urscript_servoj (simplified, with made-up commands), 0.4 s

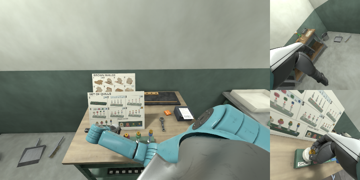R joints 17 2 -26 90 -29 -110 97, 419 -217 920, 0 1 -100, 17 -99 -1, 13, tips 15 33 123, 24 61 125, 6 61 124. L joints 38 119 -38 136 71 -57 71, 329 462 1231, 1 0 -100, -87 -50 -1, 96, tips 15 12 123, 21 -106 124, 4 -106 125. Torso joints 469. Base. Head -46 36. Camera 86 -62 1541, 56 -58 -59, -72 -70 0
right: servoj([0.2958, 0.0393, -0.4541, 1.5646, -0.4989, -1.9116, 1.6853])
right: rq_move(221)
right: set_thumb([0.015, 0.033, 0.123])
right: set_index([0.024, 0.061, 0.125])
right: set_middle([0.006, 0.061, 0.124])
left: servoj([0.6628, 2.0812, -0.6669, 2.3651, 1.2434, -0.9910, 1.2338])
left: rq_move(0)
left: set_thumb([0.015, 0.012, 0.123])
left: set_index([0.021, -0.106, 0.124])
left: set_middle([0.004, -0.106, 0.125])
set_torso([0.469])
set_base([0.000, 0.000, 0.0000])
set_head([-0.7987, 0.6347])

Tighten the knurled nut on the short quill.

right: servoj([0.3718, -0.0696, -0.3581, 1.4031, -0.5665, -2.0099, 1.8733])
right: rq_move(255)
right: set_thumb([0.018, 0.048, 0.118])
right: set_index([0.023, 0.053, 0.122])
right: set_middle([0.006, 0.055, 0.122])
left: servoj([0.6631, 2.0812, -0.6664, 2.3640, 1.2453, -0.9906, 1.2322])
set_base([0.000, 0.000, 0.0001])
set_head([-0.7963, 0.6352])
